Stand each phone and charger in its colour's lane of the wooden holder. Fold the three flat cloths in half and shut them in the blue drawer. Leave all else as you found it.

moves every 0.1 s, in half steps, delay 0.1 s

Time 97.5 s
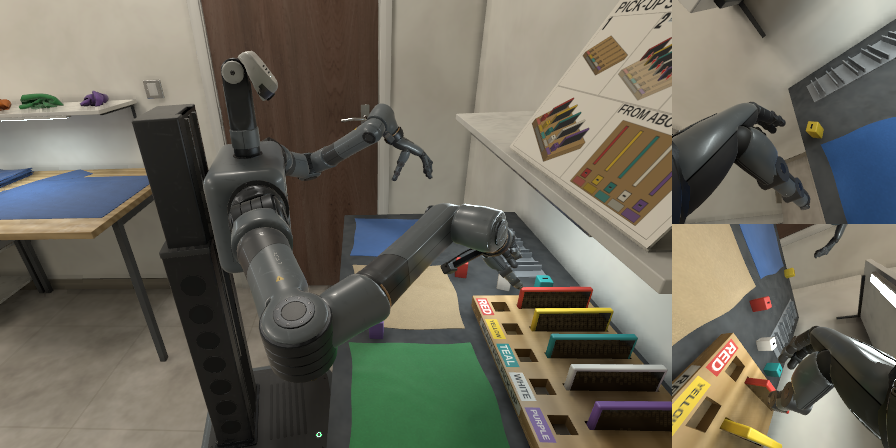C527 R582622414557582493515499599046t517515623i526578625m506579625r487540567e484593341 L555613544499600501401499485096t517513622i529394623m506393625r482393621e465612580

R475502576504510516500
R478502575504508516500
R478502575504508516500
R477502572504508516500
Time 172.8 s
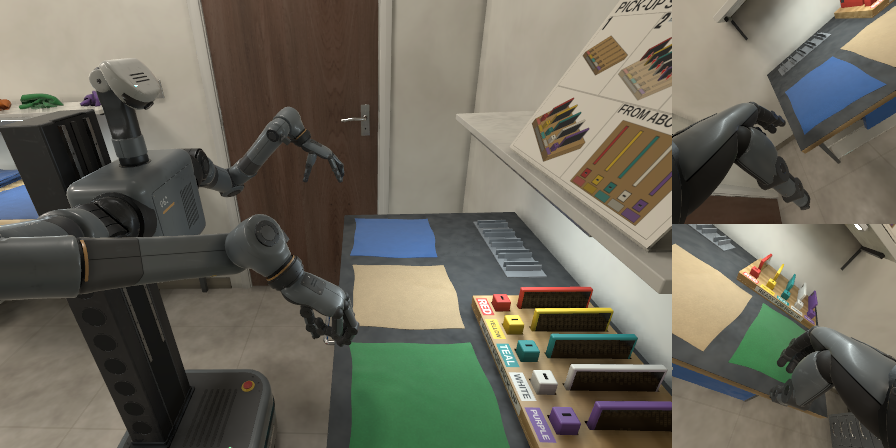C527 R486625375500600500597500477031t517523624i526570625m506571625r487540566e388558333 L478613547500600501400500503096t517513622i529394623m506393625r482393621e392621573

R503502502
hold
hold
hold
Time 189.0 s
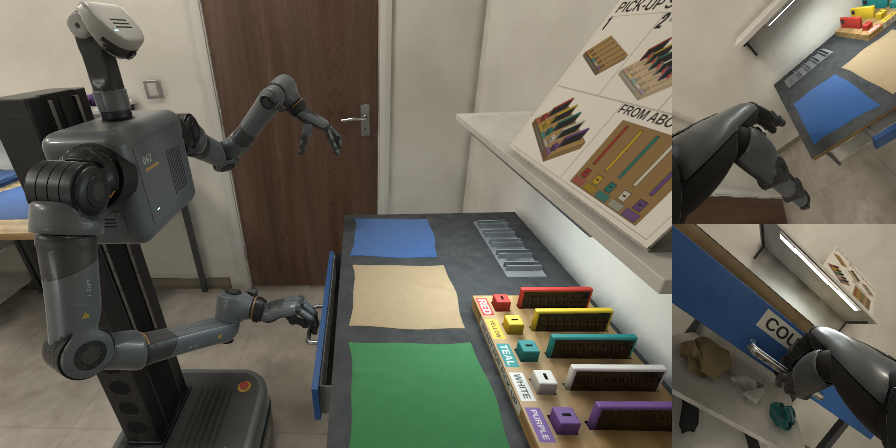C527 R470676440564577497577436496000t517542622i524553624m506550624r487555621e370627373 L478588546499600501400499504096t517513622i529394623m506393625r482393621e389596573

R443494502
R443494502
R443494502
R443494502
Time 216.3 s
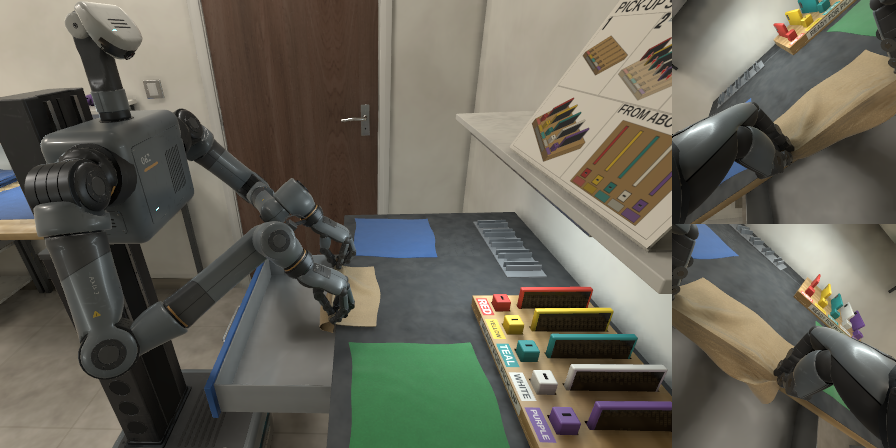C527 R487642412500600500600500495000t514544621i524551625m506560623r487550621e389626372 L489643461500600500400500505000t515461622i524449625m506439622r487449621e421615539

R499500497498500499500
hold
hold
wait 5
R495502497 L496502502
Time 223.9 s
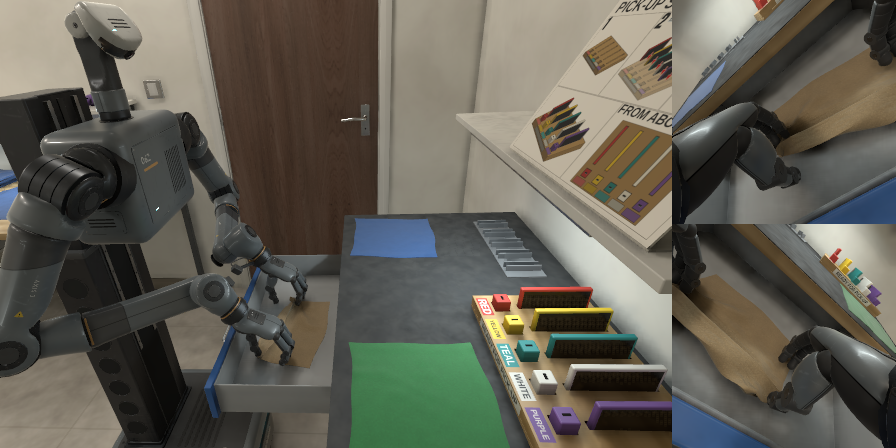C527 R449672413500600500600500495047t517515623i526579624m506578625r485579621e346619370 L451673463500600500400500505047t517485624i526421624m506421624r485422621e393621548

R500498500
hold
hold
hold
R500492500 L500492500
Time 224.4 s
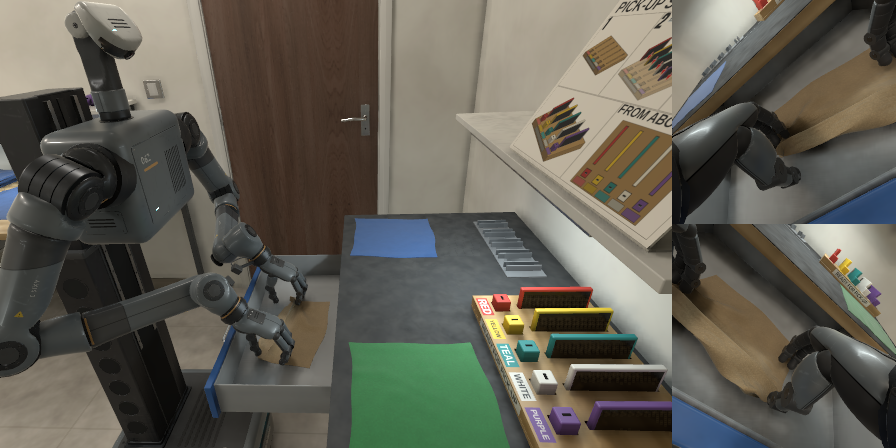C527 R449672413500600500600500495047t517515623i526579624m506578625r485579621e346619370 L452673463500600500400500505047t517485624i526421624m506421624r485422621e393621548

R500484500 L500484500
R503478499 L500478500
R503472499 L503472499
R506464501 L505464499
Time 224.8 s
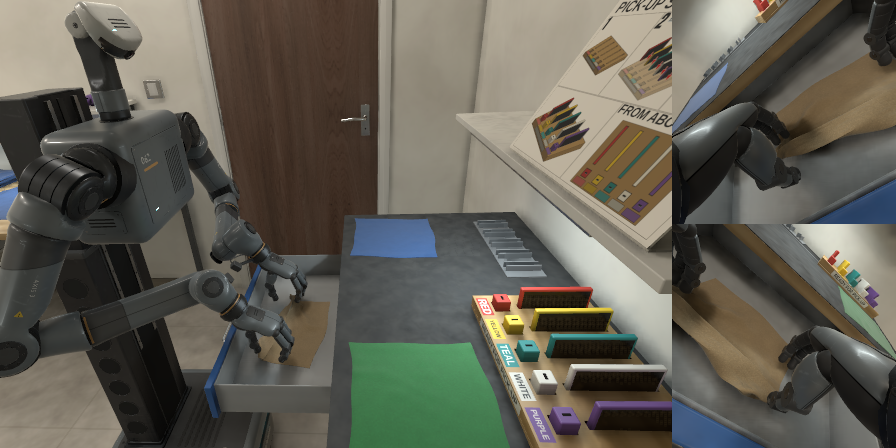C527 R449668413500600500600500495047t517515623i526579624m506578625r485579621e347619370 L452669463500600500400500505047t517485624i526421624m506421624r485422621e393621548

R511460502 L510458499
R516458500 L514458499500498500500
R519460499500498500500 L517460498e524498495
R523462500 L522462499e526496494
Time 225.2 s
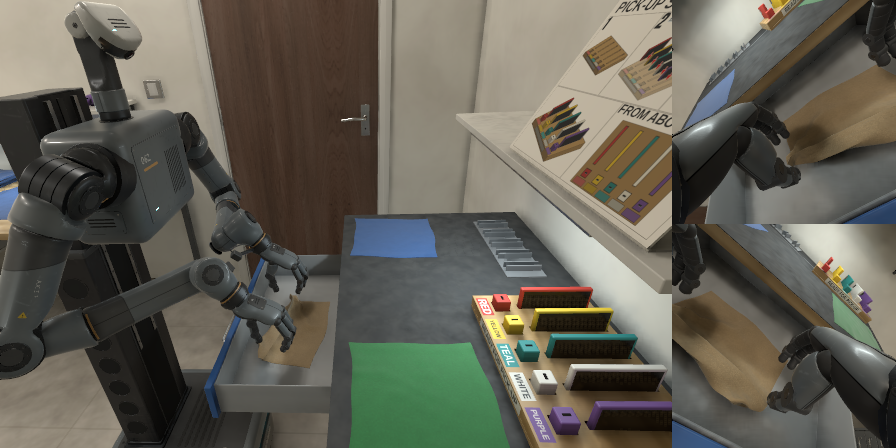C527 R452660413500600500600500495047t517515623i526579624m506578625r485579621e350621370 L454661463500600500400500504047t517485624i526421624m506421624r485422621e396621547

R526464499 L524462498
R529462498 L527464497
R526464499 L527464497
R526466499 L529464498
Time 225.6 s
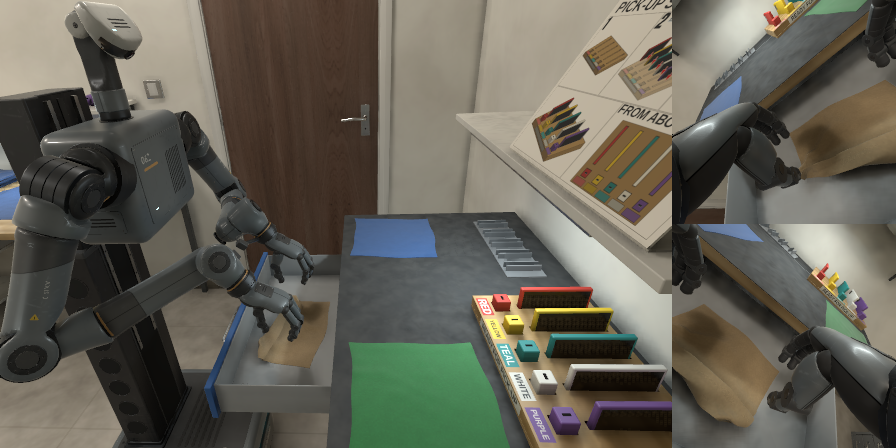C527 R457652413500600500600500496047t517515623i526579624m506578625r485579621e358623370 L459653462500600500400500504047t517485624i526421624m506421624r485422621e401620546

R527466497 L528466500
R526468499 L523470500
R521474500 L520474498
R514480499 L515478497
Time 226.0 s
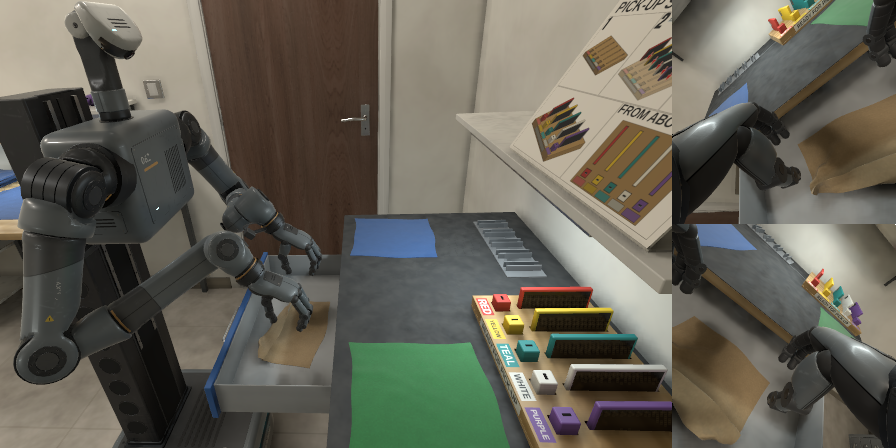C527 R463645413500600500600500496047t517515623i526579624m506578625r485579621e365625371 L465646462500600500400500504047t517485624i526421624m506421624r485422621e405620543

R510486499 L512484500
R506492501
hold
R500500500
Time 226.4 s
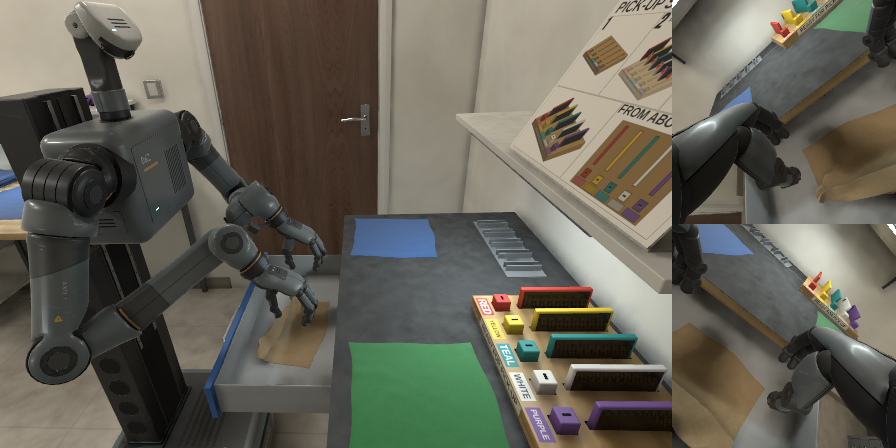C527 R465643413500600500600500496047t517515623i526579624m506578625r485579621e368626371 L467643462500600500400500504047t517485624i526421624m506421624r485422621e407620543

hold
Rt500503500i500498500m500497500r500497500 L500502500t500497500i500503500m500502500r500503500
R500510500t500505500i500495500m500496500r500495500 L504510498t500495500i500505500m500505500r500504500
R498522499m500496500 L507520495
R498534499501500503500t500502500i500500501m500499500 L512532491t500493499i500503500m500502500
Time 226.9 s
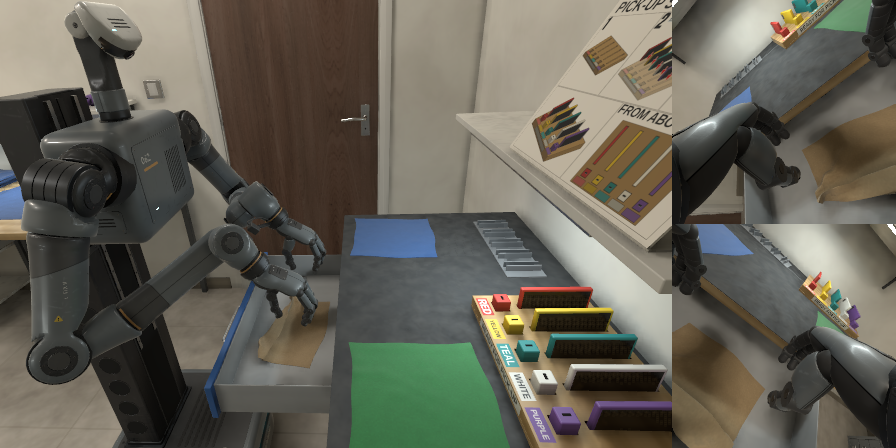C527 R465644413500600500600500496042t517517623i526576624m506575625r485575621e366625371 L467645462500600500400500504041t517482624i526424624m506424624r485425621e407620542

R499542497t501510499i500496500m500497499e490496494 L516540488t500499500m500501500r500501500e506500497
R499544497t500501500i500499500m500499500e487496495 L515544490500502500500t500495499i500503500m500502500
R499546497500502500500t501508499i500494499m500497499e485496498 L516546493t500502500i500500501m500501500
R498544499t500496500i500501500m500501500 L511546493i500499500
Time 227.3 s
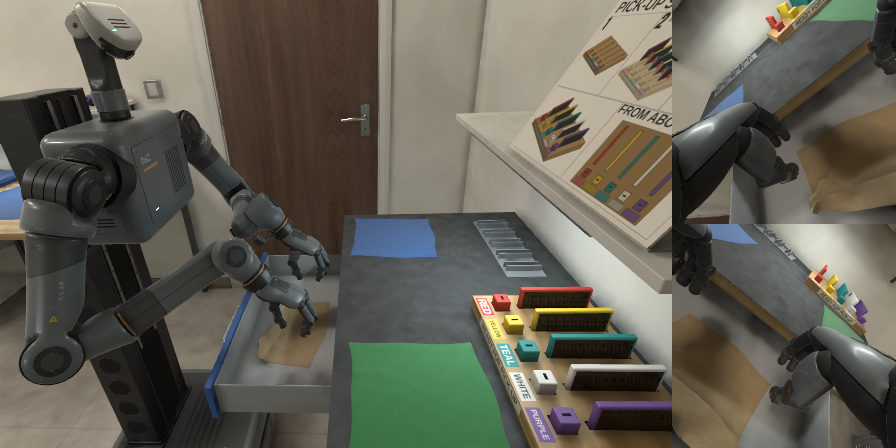C527 R465653412499600500600501496033t517523623i526573624m506573624r485574621e364625370 L471654460500600500400500505034t517478623i526427624m506427624r485426621e408620541

R500544500 L509546496i500499500
R501544498t499495501 L506546497
R499542497 L505544499
R498536499 L504538500
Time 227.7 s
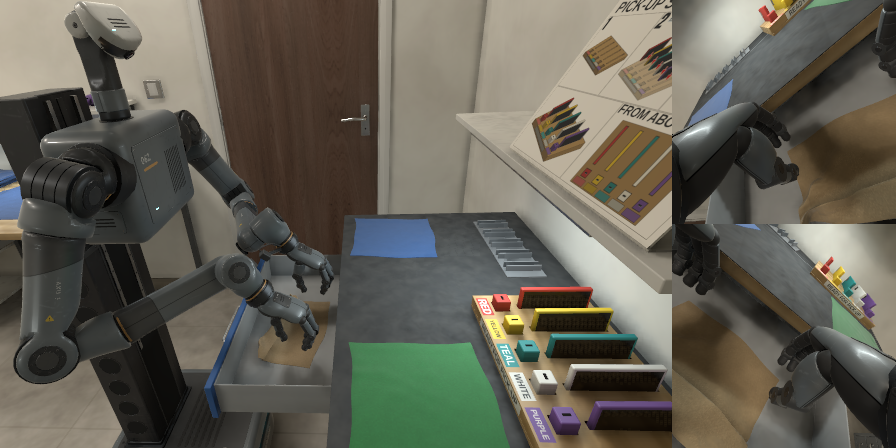C527 R465662412499600500600501495037t517520623i526574624m506574624r485574621e362624371 L472664459500600500400500505037t517480623i526426625m506427624r485426621e406621540

R500530500 L503532499
R500522500 L501524498
R500516500 L501518498
R500508500 L502510501
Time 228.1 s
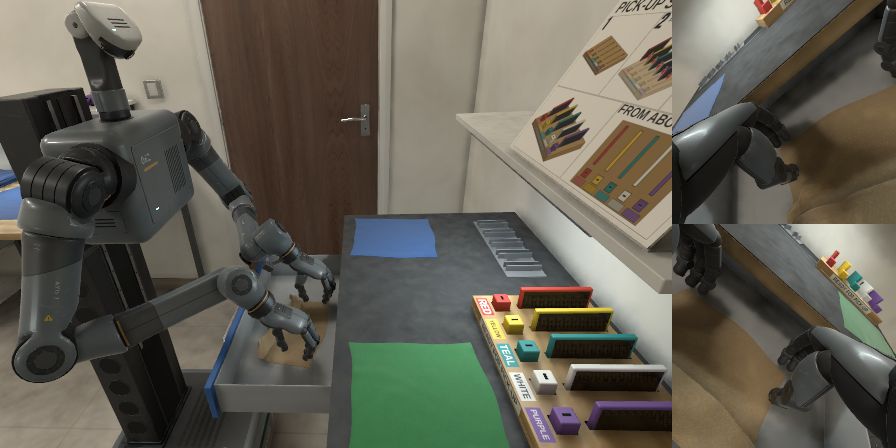C527 R464668412499600500600501495038t517519624i526574624m506574624r485574621e361625371 L473670458500600500400500505037t517480623i526426625m506427624r485426621e406622539

hold
R500500500
hold
hold
R497504501 L496504500
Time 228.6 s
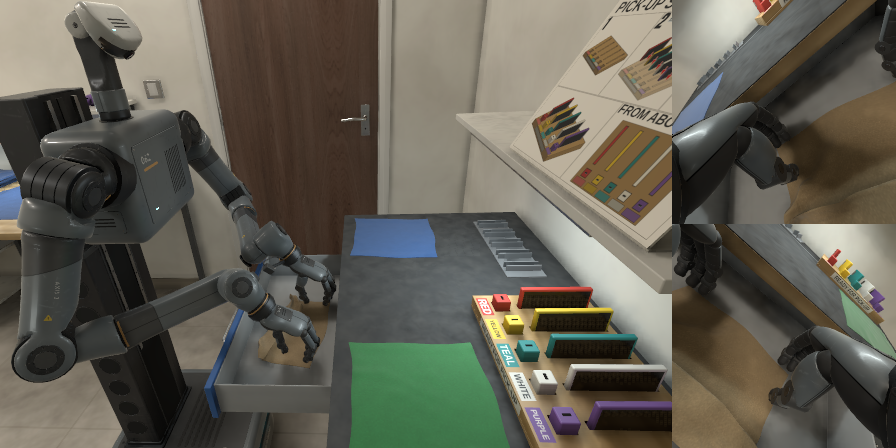C527 R464669412499600500600501495038t517519624i526574624m506574624r485574621e361625371 L473671458500600500400500505037t517480623i526426625m506427624r485426621e406622539

R494508503 L493506500
R493510505 L493508500498498499500
R494510503 L493508500
R495508501 L496506500
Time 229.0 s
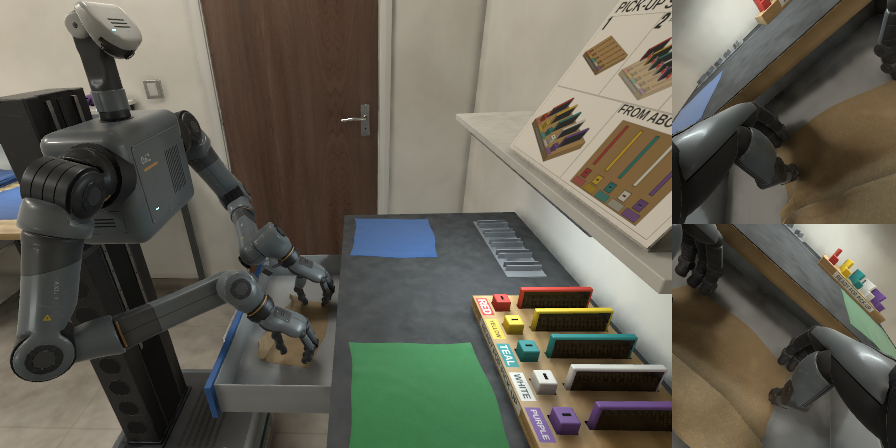C527 R463671412499600500600501495038t517519624i526574624m506574624r485574621e359625372 L472672458501600499400501504037t517480623i526426625m506427624r485426621e404622540

hold
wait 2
L500500500
R500502500 L500504500
R500504500 L500506500
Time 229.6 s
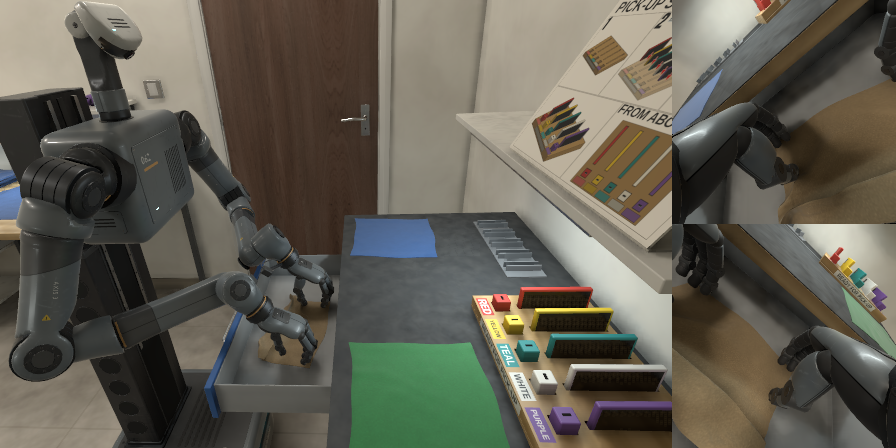C527 R463672413499600500600501495038t517519624i526574624m506574624r485574621e359624372 L472673458501600499400501504037t517480623i526426625m506427624r485426621e404622540

R500506500 L500506500
R500506500 L500504500
R500506500 L500504500
R500506500 L500506500
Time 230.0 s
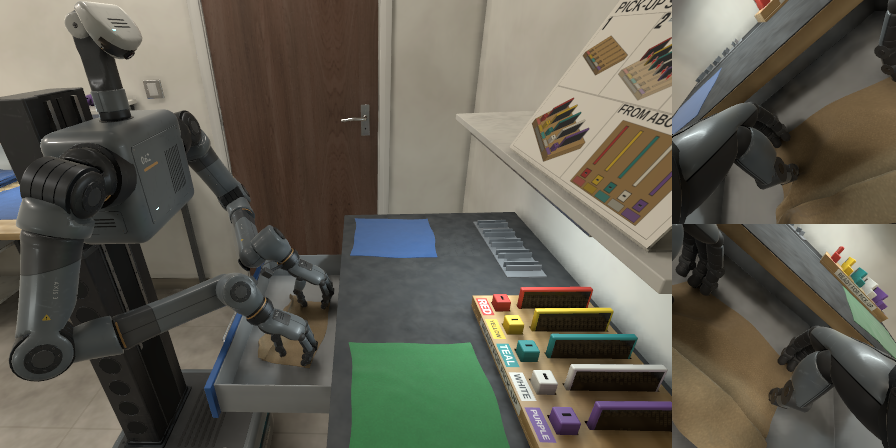C527 R463673412499600500600501495038t517519624i526574624m506574624r485574621e359625372 L472674458501600500400501504037t517480623i526426625m506427624r485426621e404623539

R500506500 L500506500
R500506500 L500506500
R500504500 L500506500
R500504500 Lt500500501
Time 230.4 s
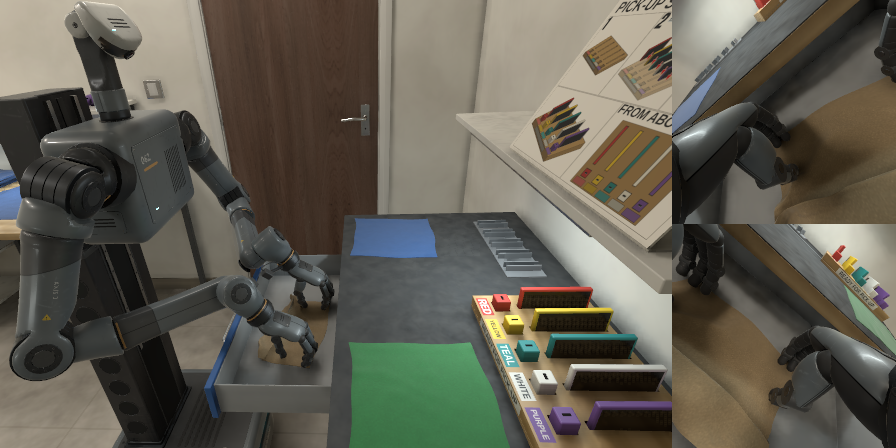C527 R463674413499600500600501495038t517519624i526574624m506574624r485574621e359625372 L472675458501600499400501504037t517480623i526426625m506427624r485426621e404623539

hold
hold
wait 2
R500502500 L499508502501500498500
R500504500 L499506502t501501500
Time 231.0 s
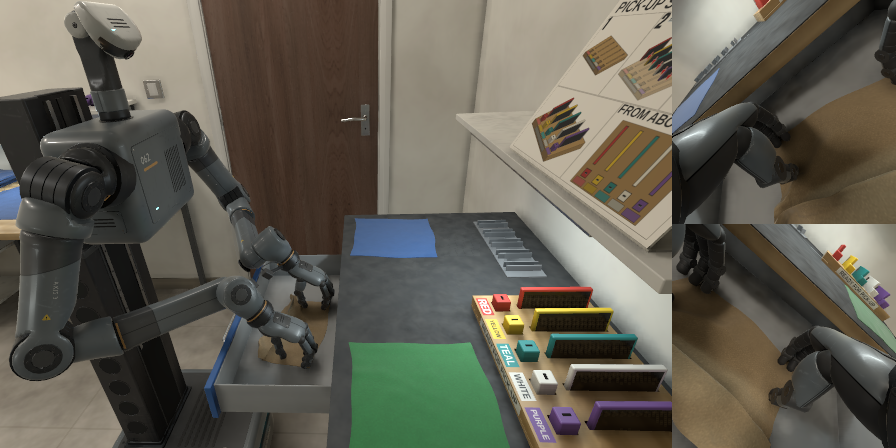C527 R463674413499600500600501495038t517519624i526574624m506574624r485574621e359625372 L472675458501600499400501504037t516480624i526426625m506427624r485426621e404623539

R500506500
R500508500
hold
R500506500
Rt501501500m500500501
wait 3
L500506500501500503500
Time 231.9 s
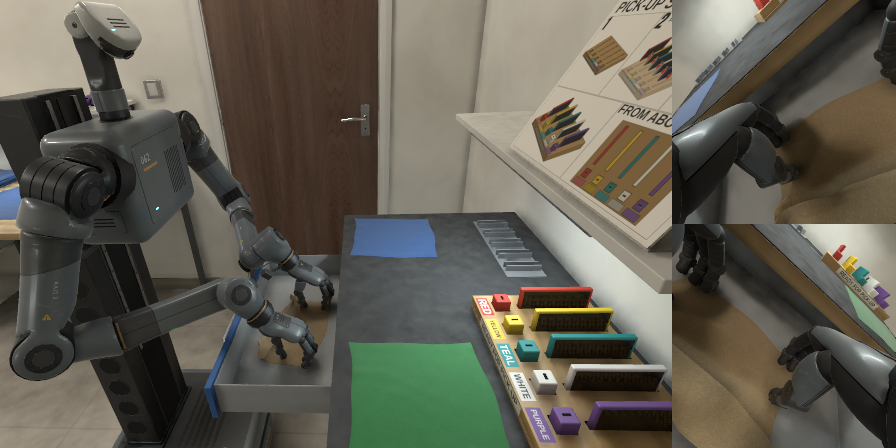C527 R463675413499600500600501495037t517520624i526574624m506573625r485574621e359625373 L472675458501600500400501505037t517480624i526426625m506427624r485426621e404623539

L500508500501500505500
Rt501501499 L502506501501500505500
L502506501500500504500t501502500
Rm500501500
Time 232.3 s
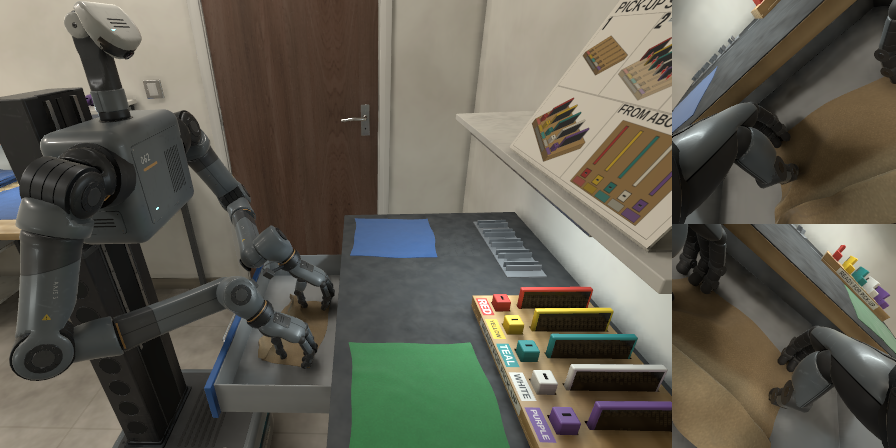C527 R463675413499600500600501495037t517520623i526574624m506573625r485574621e359625373 L472675458498600500400498505037t517480624i526427625m506427624r485426621e405623539

hold
R500506500501498503500t500499501 Li500499500
Lm500499500
Rt499499501m500502501 Lm500499501
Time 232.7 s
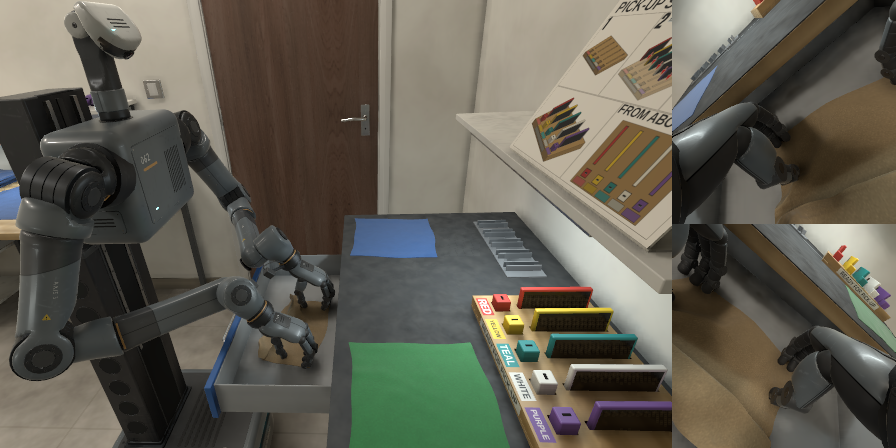C527 R463675413499600500600501496037t517520623i526574624m506573624r485574621e359625372 L472675458498600500400498505038t517481623i526427624m506427624r485426621e404623539

Lt500500501
hold
Li500499501m500498501
Rt500505500i500496500m500496500r500495500 Lt500495499i500504500m500505500r500505500
L499508502t500493499
Rt500506500i500496500m500495500r500495500 Li499506500m500505500r500505500
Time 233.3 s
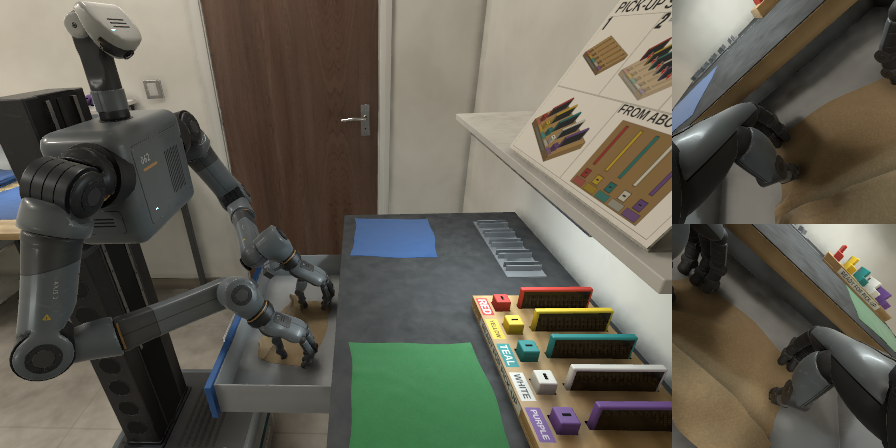C527 R463675413499600500600501496032t517522624i526571624m506571624r485570621e359625372 L472675458498600500400498505031t517478624i526429625m506430625r485429621e404623539

Rt500505500i500496500m500496500r500495500 Lm500505500r500505500
Rt500505500i500496500m500496500r500495500 Lt500497500i500504500m500505500r500505500
Rt500505500i500496500m500496500r500495500 Lt500497500i500505500m500505500r500505500
Rt500505500i500496500m500496500r500495500 Lt500497500i500505500m500505500r500505500
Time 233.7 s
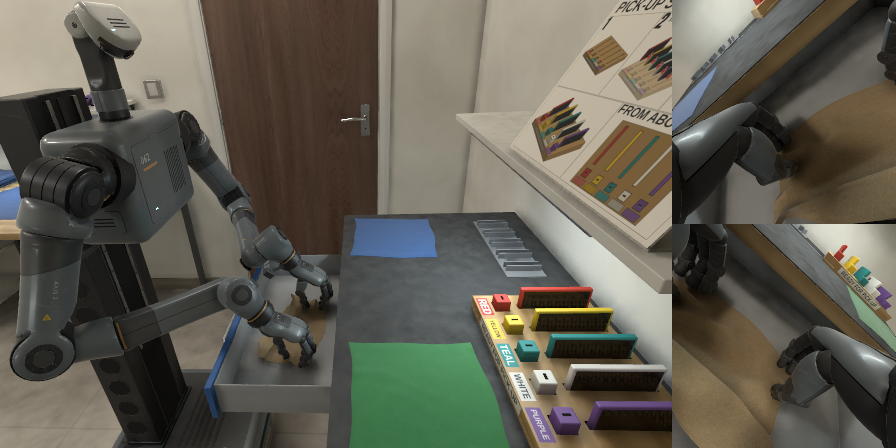C527 R463675413499600500600501496024t516527624i525567624m506567624r486565621e359625372 L472675458498600500400498505023t517474623i525433625m506435624r486434621e404623539

Rt500505499i500496500m500496500r500495500 Lt500496500i500504500m500505500r500505500
Rt500505499i500496500m500496500r500495500 Lt500496500i500505500m500505500r500505500
Rt500505500i500496500m500496500r500495500 Lt500496500i500505500m500505500r500505500
Ri500496500m500496500r500495500 Lt500495500m500505500r500505500
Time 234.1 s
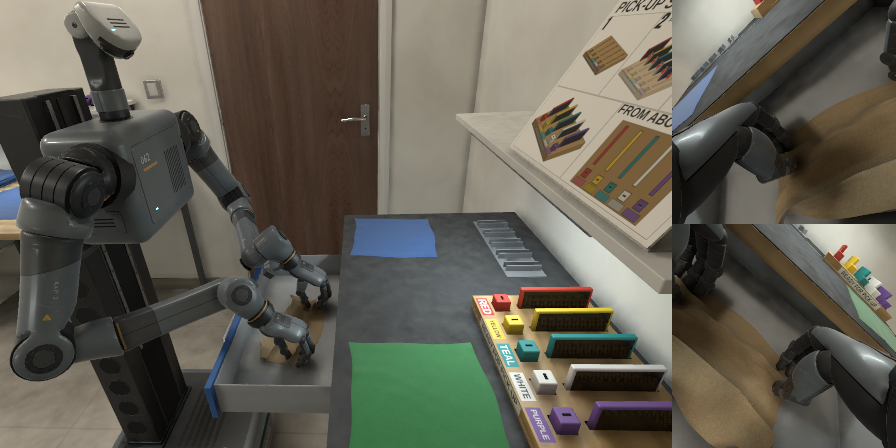C527 R463675413499600500600501496013t516533623i525562624m506561624r486559621e359625372 L472675458498600500400498505013t517471624i525440625m506441625r486441621e404623539

Rt500503500i500496500m500496500r500495500 Lt500495500i500505500m500505500r500505500
R498508499t500505500i500496500m500496500r500495500 L500506500t500495500i500505500m500505500r500505500
Ri500496500m500496500r500495500 Lt500494500i500505500m500505500r500505500
Rt501505500i500496500m500496500r500495500 Lt500494500i499506500m500505500r500505500
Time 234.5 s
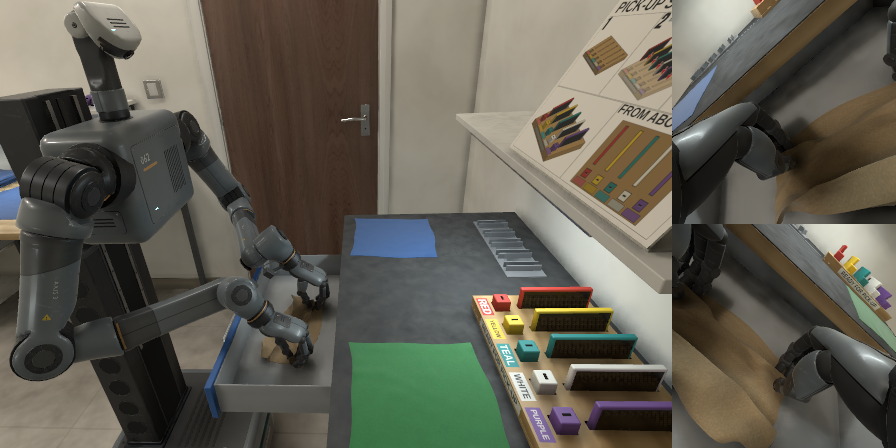C527 R463675413499600500600501496004t516537624i524558625m506557624r487553621e359625372 L472675458498600500400498505004t516467624i524445625m506447625r487447621e405623539

Rt501505500i500495500m500496500r500495500 L499508502t500493500i499506500m500506500r500505500
R501506498t501505500i500495500m500495500 Lt500492500i499507499r500504500
Rt500503500i499494500m500495500 Lt501490497i499507498m500503498
Rt500501499i499493499m500494500 L499508502t503475491i499514494m500508496
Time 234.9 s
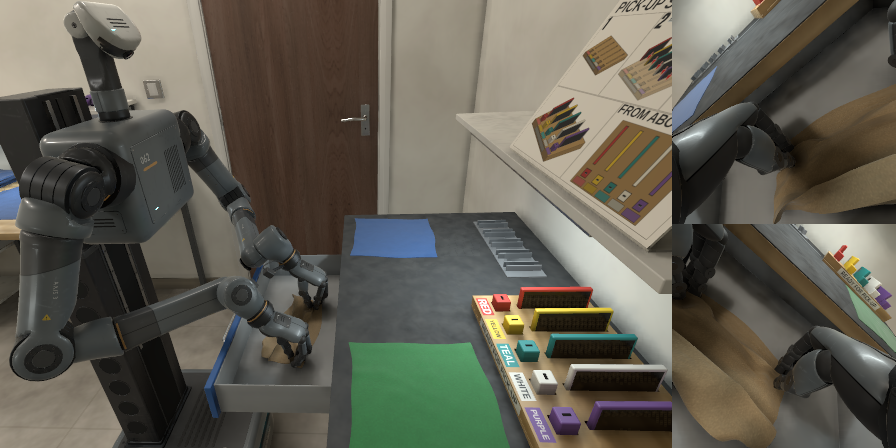C527 R463674413499600500600501496000t516537625i524555626m506553625r487548621e359625372 L472674458498600500400498505000t516465625i524448626m506450626r487452621e405623539

R498508499t500505498i500495498m500498499r500499500 Lt505464483i498522490m500512493
Rt502519494i499490496m500495497 Lt506461481i498523489m500513493
Rt504532488i499485493m500493496 L501506503
R498506499t506539481i498480490m500489494
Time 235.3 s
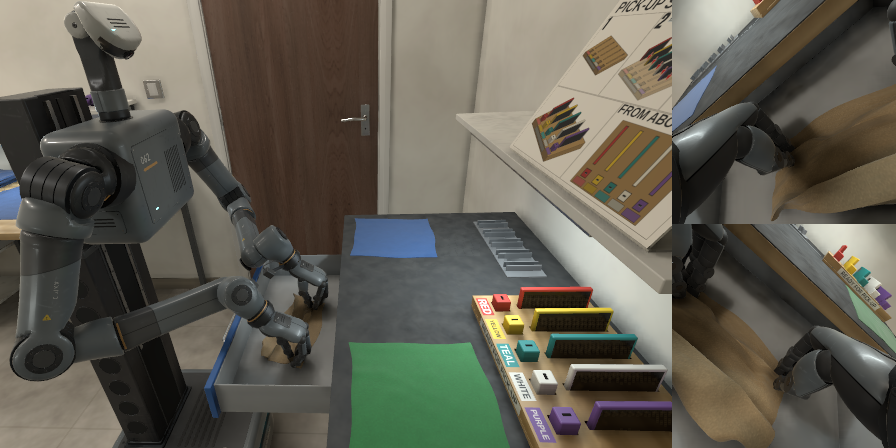C527 R463675413499600500600501496000t517538624i524553625m506553625r487547621e359625372 L472674458498600500400498505000t516464625i524450625m506450626r487452621e404623539

hold
L500508500
Rt505536482
R500508500
L499506502
hold
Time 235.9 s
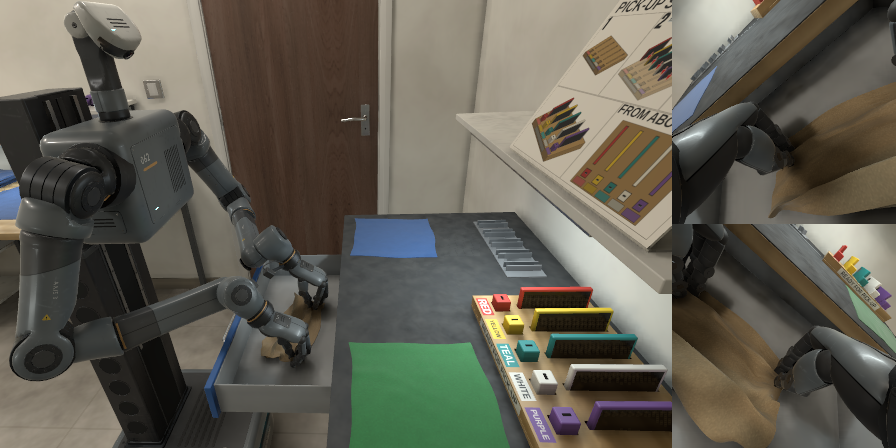C527 R463675413499600500600501496000t517540624i524553625m506552625r487547621e359625372 L472674458498600500400498505000t515464625i524451625m506449626r487452621e404623539

L502508501
R500506500
L499508502
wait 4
R498508499
hold
L499506502
